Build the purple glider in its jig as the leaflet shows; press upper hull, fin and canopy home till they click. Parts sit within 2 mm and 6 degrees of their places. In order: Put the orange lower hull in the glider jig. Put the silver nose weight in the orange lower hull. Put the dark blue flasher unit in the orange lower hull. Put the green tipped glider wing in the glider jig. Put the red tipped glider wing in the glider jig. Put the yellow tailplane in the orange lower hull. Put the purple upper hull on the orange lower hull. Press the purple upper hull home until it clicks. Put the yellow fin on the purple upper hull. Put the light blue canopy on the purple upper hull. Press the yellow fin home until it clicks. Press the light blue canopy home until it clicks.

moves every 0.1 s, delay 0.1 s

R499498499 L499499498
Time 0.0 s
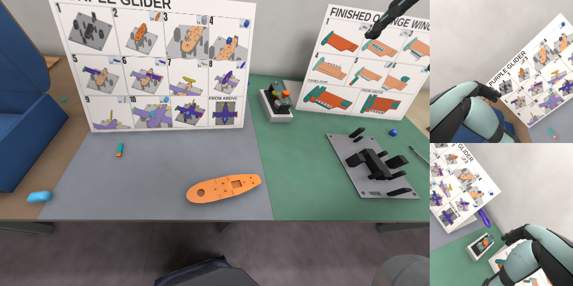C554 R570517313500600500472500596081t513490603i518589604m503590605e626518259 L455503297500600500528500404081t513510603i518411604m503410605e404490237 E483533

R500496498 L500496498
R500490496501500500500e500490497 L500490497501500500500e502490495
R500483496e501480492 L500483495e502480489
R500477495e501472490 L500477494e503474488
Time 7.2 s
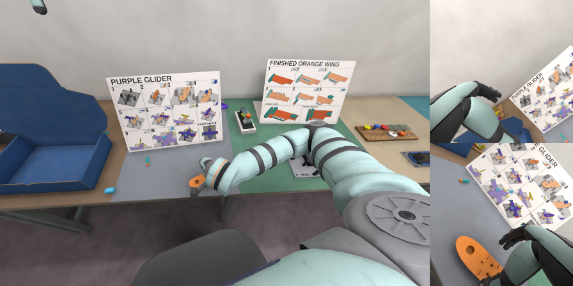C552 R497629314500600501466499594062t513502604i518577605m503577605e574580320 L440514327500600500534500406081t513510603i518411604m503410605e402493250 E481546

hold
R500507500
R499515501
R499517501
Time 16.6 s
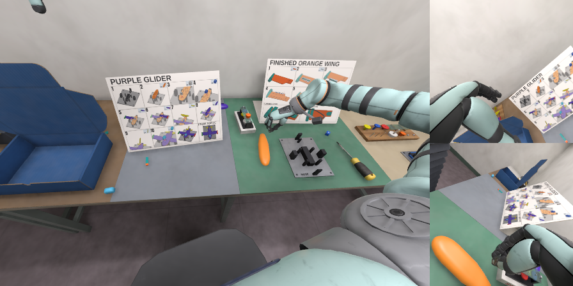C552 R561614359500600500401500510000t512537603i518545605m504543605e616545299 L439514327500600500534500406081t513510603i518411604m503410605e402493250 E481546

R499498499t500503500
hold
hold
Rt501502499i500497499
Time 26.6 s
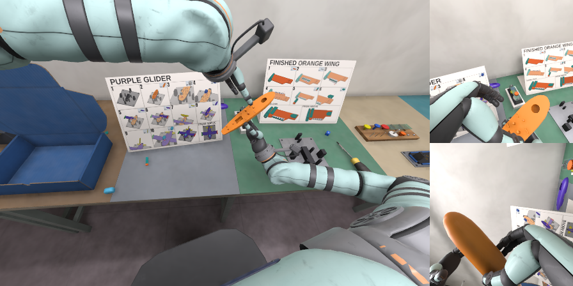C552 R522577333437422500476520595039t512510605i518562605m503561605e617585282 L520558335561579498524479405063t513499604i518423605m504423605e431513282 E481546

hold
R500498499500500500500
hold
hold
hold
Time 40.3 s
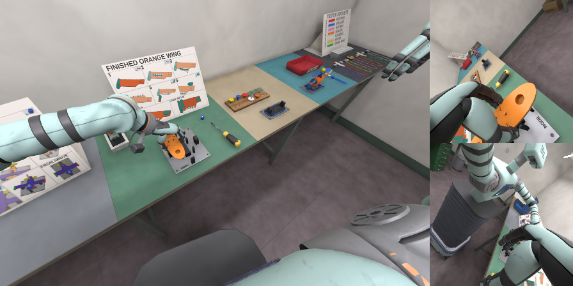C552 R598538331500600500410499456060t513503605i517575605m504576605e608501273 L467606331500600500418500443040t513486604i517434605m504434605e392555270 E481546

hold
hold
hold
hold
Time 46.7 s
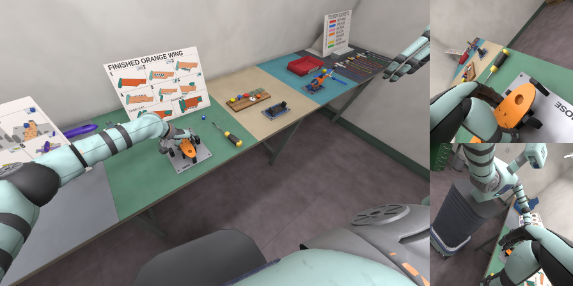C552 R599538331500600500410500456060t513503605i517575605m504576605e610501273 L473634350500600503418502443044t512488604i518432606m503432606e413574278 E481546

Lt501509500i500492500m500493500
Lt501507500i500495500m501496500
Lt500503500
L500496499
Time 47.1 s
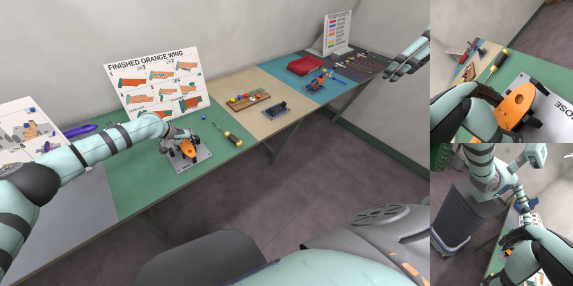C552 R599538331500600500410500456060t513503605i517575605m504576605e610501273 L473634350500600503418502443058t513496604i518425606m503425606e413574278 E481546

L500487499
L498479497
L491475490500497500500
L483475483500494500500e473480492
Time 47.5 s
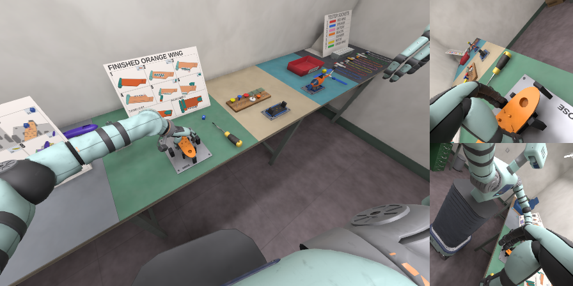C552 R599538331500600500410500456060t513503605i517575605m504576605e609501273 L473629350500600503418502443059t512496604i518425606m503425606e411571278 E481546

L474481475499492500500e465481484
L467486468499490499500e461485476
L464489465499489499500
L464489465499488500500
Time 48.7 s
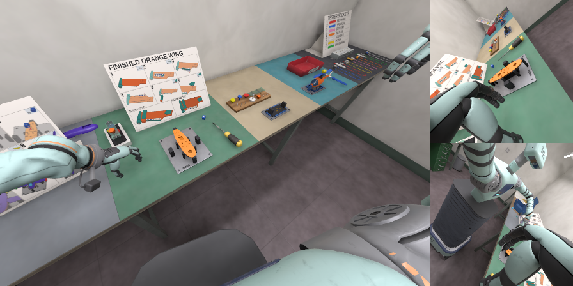C552 R600538331500600500410500456060t513503605i517575605m504576605e610502273 L433613311500600501452500412059t512496604i518425606m503425606e372552239 E481546

L491498492
L497499497
hold
hold
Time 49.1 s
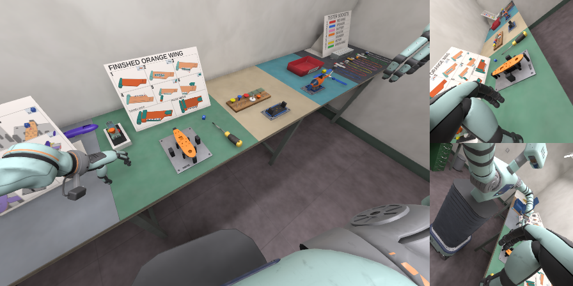C552 R600538331500600500410500456060t513503605i517575605m504576605e610502274 L429612307500600500457500410059t512496604i518425606m503425606e371549233 E481546

hold
hold
B500502504
B499507513
B497514526
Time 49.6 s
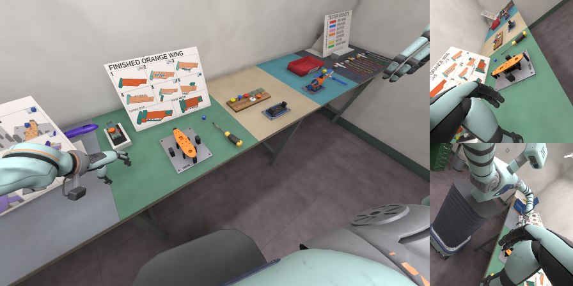C552 R600538331500600500410500456060t513503605i517575605m504576605e609502273 L429612307500600500457499410059t512496604i518425606m503425606e370549233 E481546

B496522540
B494528551
L496499497 B493533560
B492537567
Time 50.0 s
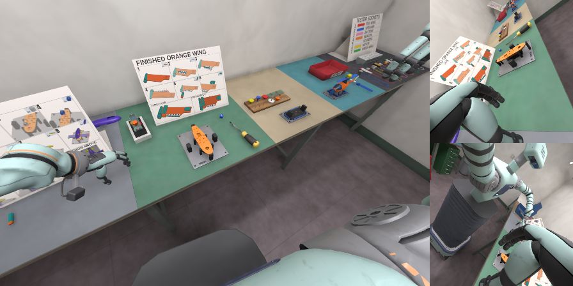C552 R599538331500600500410499456060t513503605i517575605m504576605e608501272 L428612306499600499457499410059t512496604i518425606m503425606e369549232 E481546

B492539572
B491540574
B491540574
B491539571
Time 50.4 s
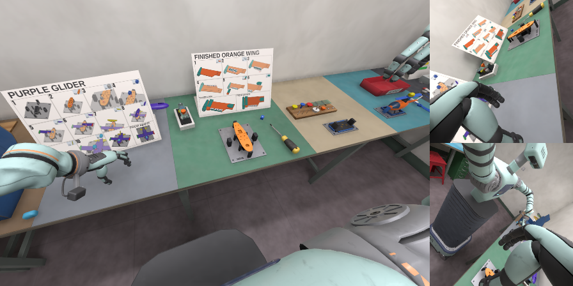C552 R600538331500600500410500456060t513503605i517575605m504576605e610501273 L429612306500600499457499410059t512496604i518425606m503425606e371549232 E481546

B492536565
B494531557
B495525548
B496519536
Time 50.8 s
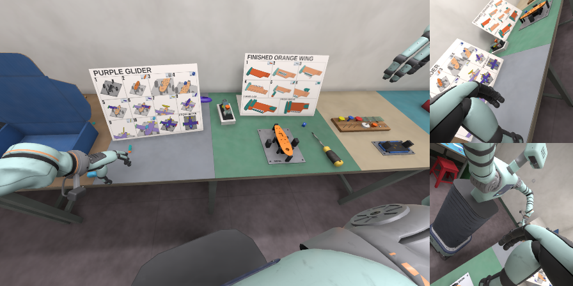C552 R600537331500600500410500456060t513503605i517575605m504576605e611502274 L429612307500600500457500410059t512496604i518425606m503425606e372549233 E481546

B498513523
B499506510
B502503508
B507506517
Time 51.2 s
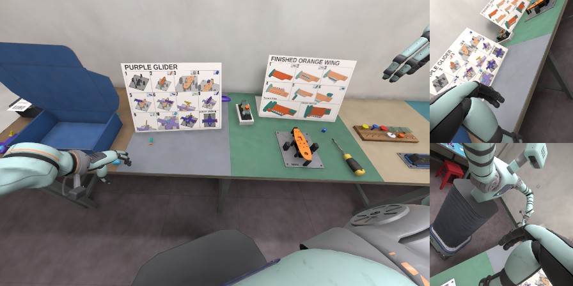C552 R600537331500600500410500456060t513503605i517575605m504576605e611502274 L429612307500600500457500410059t512496604i518425606m503425606e372549234 E481546

B513511530
B518516542
B522520552
B525523562
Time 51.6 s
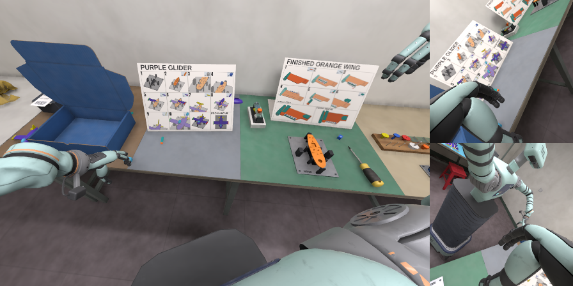C552 R599538332499600500410499456060t513503605i517575605m504576605e608502274 L428612307499600500457499410059t512496604i518425606m503425606e368549233 E481546

B528526568
B529528572
B529528574
B529528574
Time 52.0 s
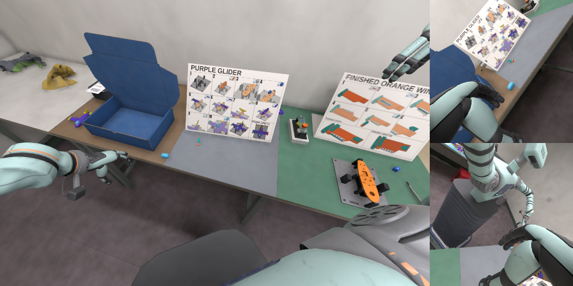C552 R599538331500600500410500456060t513503605i517575605m504576605e609502273 L429612307500600499457499410059t512496604i518425606m503425606e370549232 E481546

B528527570
B526524564
B523521555
B519517546
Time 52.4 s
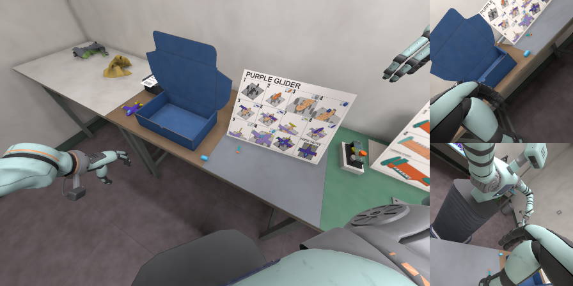C552 R600537331500600499410500456060t513503605i517575605m504576605e611501273 L429612306500600499457499410059t512496604i518425606m503425606e371549232 E481546

B514513535
B509508522
B504503509
B504499508
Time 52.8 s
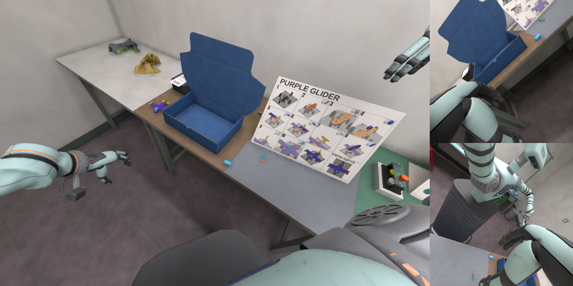C552 R600537331500600500410500456060t513503605i517575605m504576605e611501272 L429612306500600500457500410059t512496604i518425606m503425606e372549232 E481546

B511497518
B520495531
B528493543
B535491554
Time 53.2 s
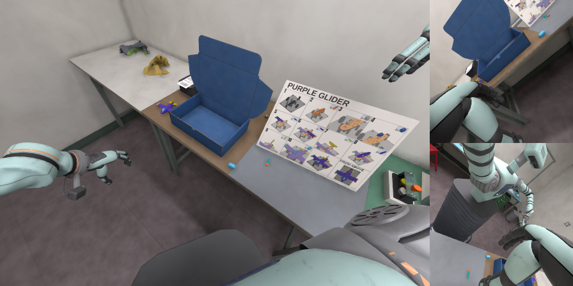C552 R599538332499600500410500456060t513503605i517575605m504576605e609502276 L428611308499600500457500410059t512496604i518425606m503425606e369550236 E481546

B541491563
B544491570
B546490573
B547490574
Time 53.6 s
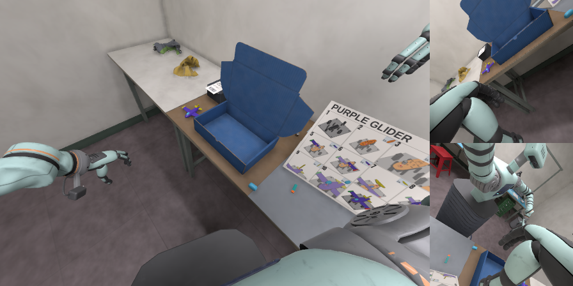C552 R599538331500600500410499456060t513503605i517575605m504576605e609502273 L428612307500600499457499410059t512496604i518425606m503425606e370549233 E481546

B546490572
B544491569
B540491562
B534492553
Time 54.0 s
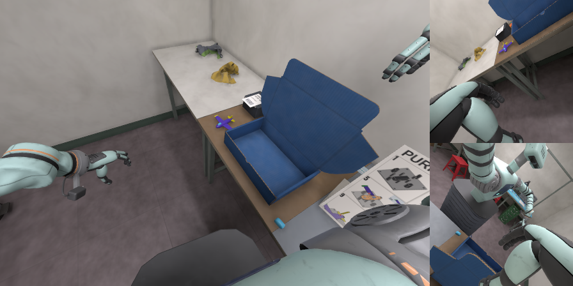C552 R599538331500600500410500456060t513503605i517575605m504576605e609502273 L429612307500600499457499410059t512496604i518425606m503425606e370549232 E481546

B527494543
B519496531
B511497518
hold
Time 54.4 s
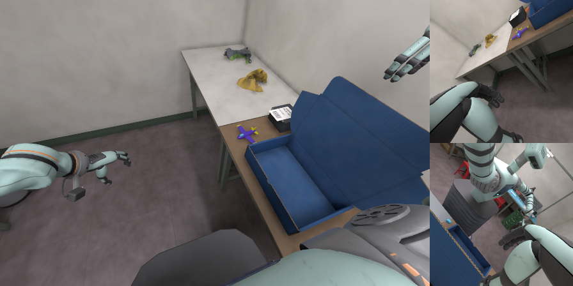C552 R600538330500600499410500456060t513503605i517575605m504576605e610501271 L429612306500600499457499410059t512496604i518425606m503425606e371549231 E481546

hold
hold
hold
hold
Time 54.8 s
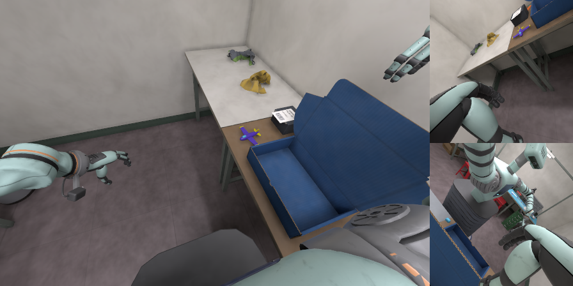C552 R600537331500600500410500456060t513503605i517575605m504576605e610501274 L429612307500600500457500410059t512496604i518425606m503425606e370549233 E481546

hold
hold
hold
hold
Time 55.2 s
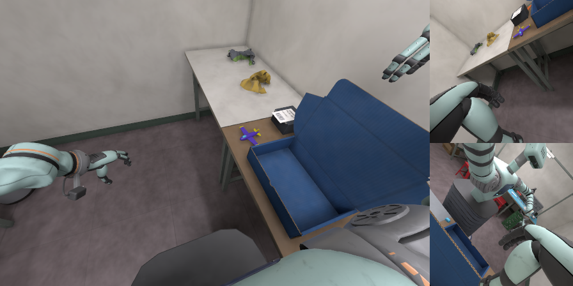C552 R600538331500600500410500456060t513503605i517575605m504576605e610502273 L429612307500600499457499410059t512496604i518425606m503425606e371549233 E481546

hold
R512502498500501500500t500503500i500496500m500496500
R525506499500503500500t500509500i500491500m500490500
R534510498500503500500t500511500i500489500m500488500
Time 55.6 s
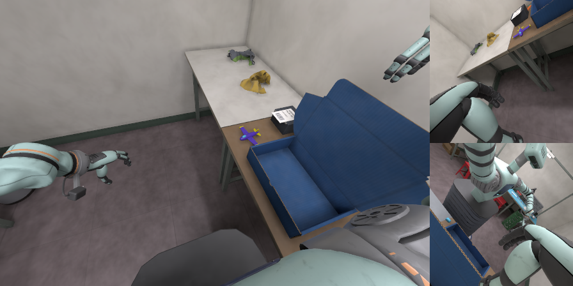C552 R602538331500600500410499457059t513503605i517575605m504575605e610502274 L429612307500600500457500410059t512496604i518425606m503425606e371549233 E481546

R538514496500503499500t500510500i500490500m500489500
R537520495501500499500t500508500i500495500m500495500
R534526493501497499500t500503500i500497500m500497500
R529533491500494499500t500500499m499500500
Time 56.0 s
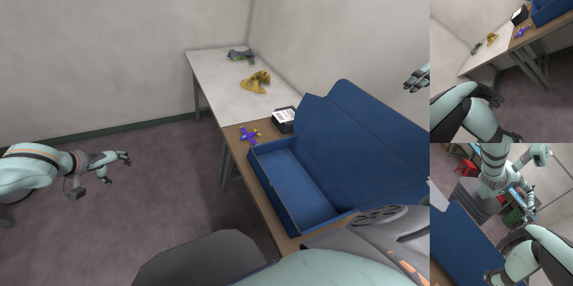C552 R617545331499600500409499460036t513514605i517563606m504563605e612506276 L429612307500600500457499410059t512496604i518425606m503425606e370549233 E481546

R524537490500492499500t500504499i500495499m500497499
R521539489500490499500t500502500i500499500m500499500
R520539489500490499500t500505499i500496499m500498499
R519538488500490499500t500500501i500502500m500501500
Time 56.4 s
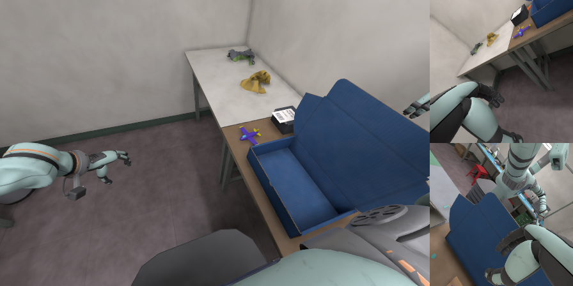C552 R629562327500600500414500449031t513517604i517560605m504561605e616512277 L429612307500600500457499410059t512496604i518425606m503425606e370549233 E481546

R518537487500490500500t500499500
R516534485500492500500
R514532483500493499500
R512529482500494499500
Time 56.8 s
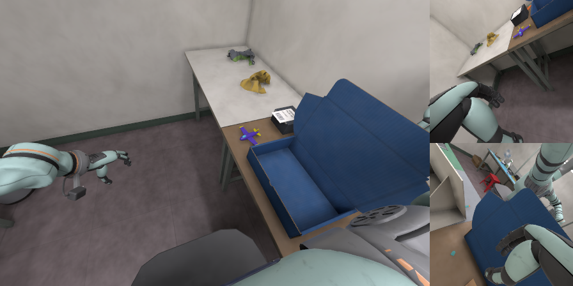C552 R637579322499600500422499438032t513517604i517561605m504562605e619517279 L429612307500600500457499410059t512496604i518425606m503425606e370549233 E481546

R510527482500495499500
R510526482500495499500
R510525481500495500500
R509525481500495500500
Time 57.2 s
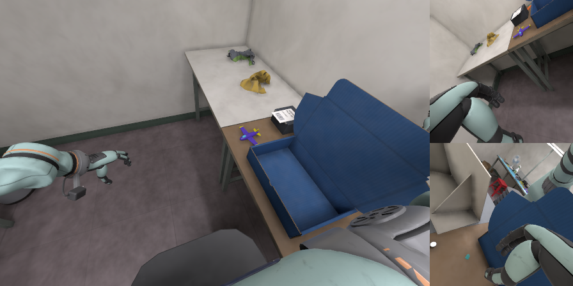C552 R643592315500600500427500431032t513517604i517562605m504562605e620520279 L429612307500600500457499410059t512496604i518425606m503425606e370549233 E481546

R510526482500495499500
R510526481500495499500
R509525482501495500500
R508521484500496500500
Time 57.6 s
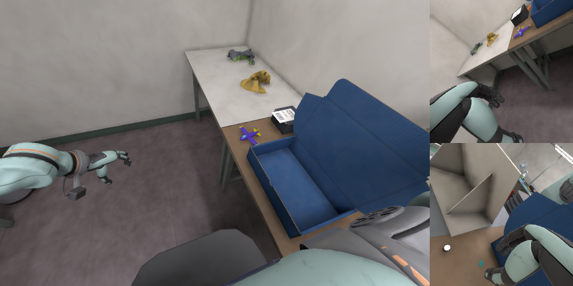C552 R647605307500600500433500426032t513517604i517562605m504562605e622524279 L429612307500600500457499410059t512496604i518425606m503425606e370549233 E481546

R507516487500497499500
R503508492
R500501497
hold
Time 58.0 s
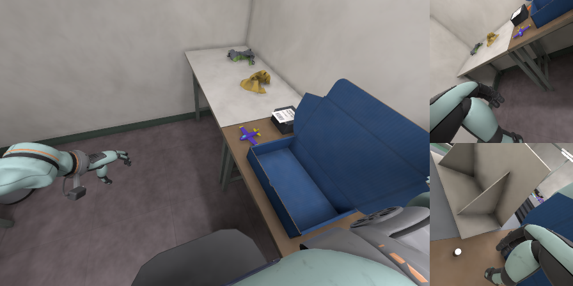C552 R650613302500600500436500423032t513517604i517562605m504562605e623527279 L429612307500600500457499410059t512496604i518425606m503425606e370549233 E481546

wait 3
R500498499
hold
hold
R503507494500498500500
R506516489500497500500
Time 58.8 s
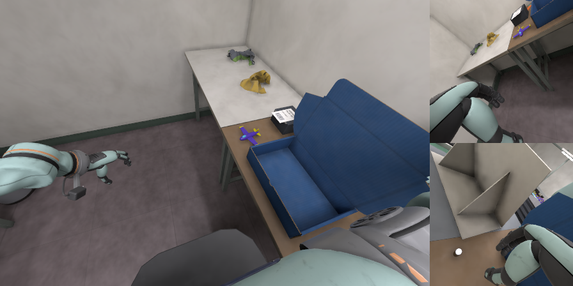C552 R650613302500600500436500423032t513517604i517562605m504562605e623527280 L429612307500600500457499410059t512496604i518425606m503425606e370549233 E481546

R507520486500497500500
R507520485500496500500
R507520485500496500500
R507519485500497500500
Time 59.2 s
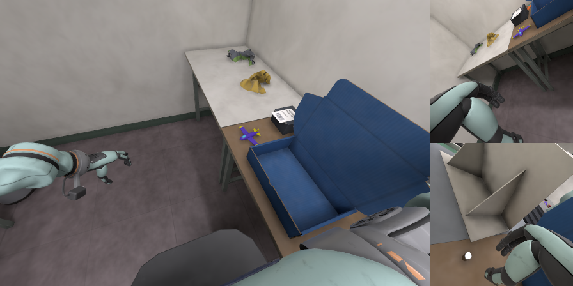C552 R654621297500600500440500420032t513517604i517562605m504562605e624532280 L429612307500600500457499410059t512496604i518425606m503425606e370549233 E481546

R506517486500497500500
R506515489500497499500
R503508493
hold
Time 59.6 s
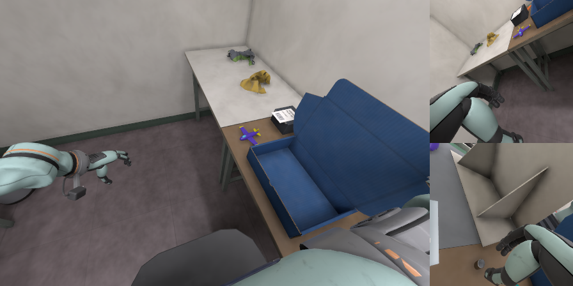C552 R657630292500600500444499417032t513517604i517562605m504562605e626538280 L429612307500600500457499410059t512496604i518425606m503425606e370549233 E481546

hold
hold
R500506499501500500500
R500513499
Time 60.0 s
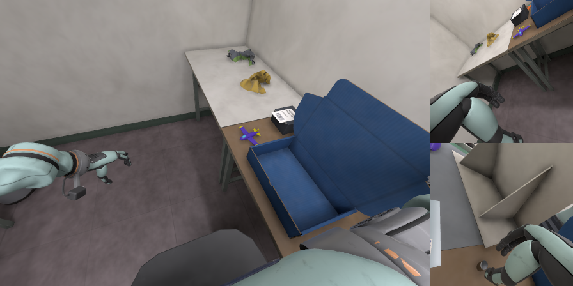C552 R657631291500600500444500417032t513517604i517562605m504562605e626538279 L429612307500600500457499410059t512496604i518425606m503425606e370549233 E481546

R499515499
R499514499
R499513498
R499511498
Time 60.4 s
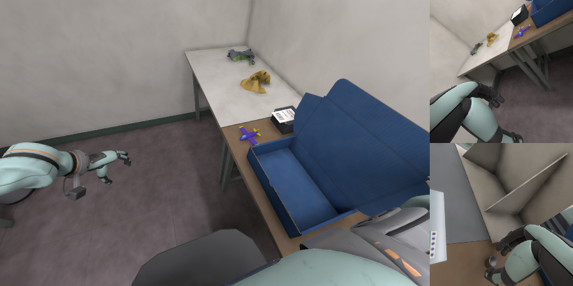C552 R657638291500600500444500417032t513517604i517562605m504562605e627544280 L429612307500600500457499410059t512496604i518425606m503425606e370549233 E481546

R499505499
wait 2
Rt500503500i500498500m500498500
Rt500505500i500496500m500496500
hold
